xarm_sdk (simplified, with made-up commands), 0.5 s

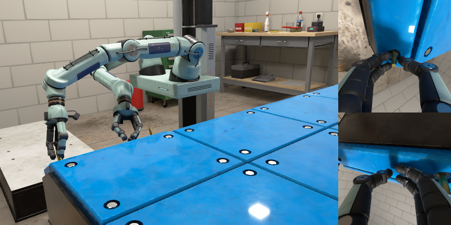R 573 415 37, 36 75 -56, -93 29 -22, 6, tips 0 -16 177, 15 11 175, -15 14 178. L 864 420 47, 22 49 -84, -10 87 48, 17, tips 0 20 176, 15 -19 178, -15 -19 178. Camera 1140 1493 483, -56 -78 -28, -80 59 -3
right.set_servo_cartesian([573.1, 415.3, 36.8, -158.5, 53.3, -89.5])
right.set_gripper_position(35)
right.move_thumb(0.0, -16.3, 176.6)
right.move_index(15.2, 10.9, 175.0)
right.move_middle(-15.2, 14.0, 177.7)
left.set_servo_cartesian([863.5, 420.2, 47.1, 150.5, 13.9, 178.9])
left.set_gripper_position(93)
left.move_thumb(0.0, 20.3, 176.5)
left.move_index(15.2, -19.1, 178.1)
left.move_middle(-15.2, -18.7, 178.1)

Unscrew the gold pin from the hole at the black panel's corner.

right.set_servo_cartesian([569.1, 421.8, 23.5, -159.5, 53.6, -90.1])
right.set_gripper_position(158)
right.move_thumb(0.0, -16.4, 176.2)
right.move_index(15.2, 55.9, 184.0)
right.move_middle(-15.2, 14.3, 177.8)
left.set_servo_cartesian([867.1, 420.4, 45.9, 149.1, -11.0, 138.1])
left.set_gripper_position(43)
left.move_thumb(0.0, 15.3, 176.5)
left.move_index(15.2, -14.1, 178.1)
left.move_middle(-15.2, -13.7, 178.1)
